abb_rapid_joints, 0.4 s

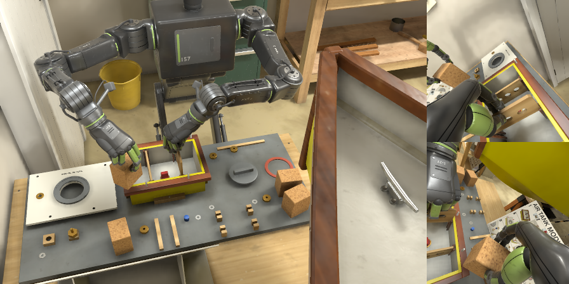R joints 96 58 -78 79 106 -73 -26, 554 -305 250, 0 0 -100, 67 74 0, 48, tips 15 15 124, 24 78 125, 6 78 126, -10 43 56, -22 42 50. L joints 81 6 -74 82 89 -66 -14, 446 -147 162, -2 -4 -100, -6 100 -4, 0, tips 15 -38 124, 24 -52 126, 6 -53 125, -10 -43 56, -22 -42 51. Torso joints 378. Base. Camera 1369 -256 1095, -69 17 -70, 23 97 1
T_ROB_R: MoveAbsJ [96.1,57.7,-78.2,79.5,105.7,-73.3,-25.6], vmax, fine, tool0;
T_ROB_R: g_MoveTo 47.8;
T_ROB_R: Set_thumb [15.3,14.8,124.5];
T_ROB_R: Set_index [23.9,77.6,125.3];
T_ROB_R: Set_middle [5.9,77.5,125.6];
T_ROB_R: Set_ring [-10.4,43.3,55.8];
T_ROB_R: Set_little [-22.1,41.9,50.4];
T_ROB_L: MoveAbsJ [80.6,6.4,-73.8,82.2,88.5,-65.6,-13.9], vmax, fine, tool0;
T_ROB_L: g_MoveTo 0.0;
T_ROB_L: Set_thumb [15.5,-38.3,123.7];
T_ROB_L: Set_index [24.5,-51.9,126.0];
T_ROB_L: Set_middle [6.0,-52.9,124.8];
T_ROB_L: Set_ring [-10.5,-42.8,56.1];
T_ROB_L: Set_little [-22.2,-41.6,50.5];
Set_torso [378.4];
Set_base [0.0,0.0,0.0];

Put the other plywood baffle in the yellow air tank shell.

T_ROB_R: g_MoveTo 33.3;
T_ROB_R: Set_thumb [16.5,34.8,121.4];
T_ROB_R: Set_index [23.4,68.6,124.5];
T_ROB_R: Set_middle [5.5,68.3,123.4];
T_ROB_R: Set_ring [-10.7,42.7,55.6];
T_ROB_R: Set_little [-21.3,41.1,50.9];
T_ROB_L: MoveAbsJ [79.9,6.5,-74.1,82.2,88.1,-65.1,-14.2], vmax, fine, tool0;
T_ROB_L: Set_thumb [24.7,-83.2,93.7];
T_ROB_L: Set_index [15.2,-23.6,109.8];
T_ROB_L: Set_middle [4.4,-31.8,110.7];
T_ROB_L: Set_ring [-10.7,-43.0,56.1];
T_ROB_L: Set_little [-21.9,-41.6,50.4];
